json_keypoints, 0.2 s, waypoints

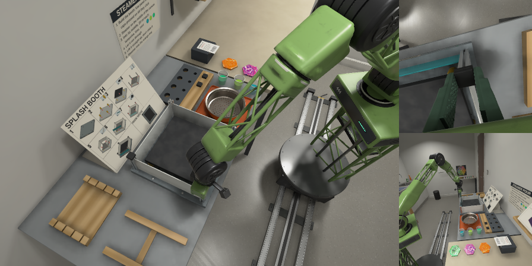R 878 301 137, 0 0 -100, 56 83 0, 26. Base. Camera 947 558 938, -10 -53 -84, -99 15 2
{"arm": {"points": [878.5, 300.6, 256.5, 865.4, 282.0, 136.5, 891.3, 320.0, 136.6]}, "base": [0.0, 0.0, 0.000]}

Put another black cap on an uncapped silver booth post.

{"arm": {"points": [878.3, 300.6, 246.3, 872.7, 292.7, 126.3, 883.9, 309.3, 126.4]}}
